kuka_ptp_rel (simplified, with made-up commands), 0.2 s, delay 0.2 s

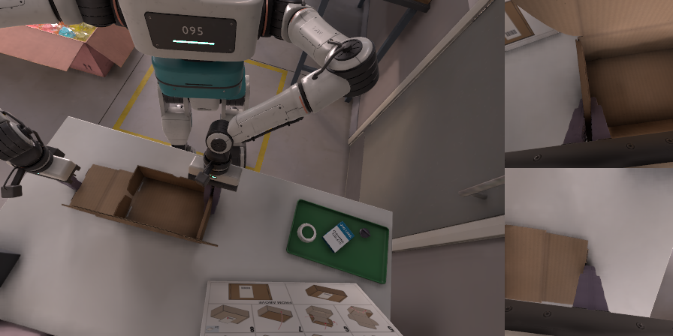R joints 106 67 -117 109 -88 77 56, 418 -350 812, -1 -1 -100, -28 -96 1, 0. L joints 113 16 -127 109 -106 49 84, 493 38 820, 40 -12 -91, -28 -96 0, 9. Torso joints 290. Base. Camera 682 66 1548, -40 13 -91, 5 99 12

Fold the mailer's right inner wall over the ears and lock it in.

R: PTP_REL {A1 0.91, A2 -0.03, A3 0.77, A4 0.09, A5 0.86, A6 1.40, A7 0.02}
R: GRIP(4.4)
L: PTP_REL {A1 -0.02, A2 -0.06, A3 0.01, A4 -0.06, A5 0.03, A6 0.01, A7 -0.02}
L: GRIP(0.4)
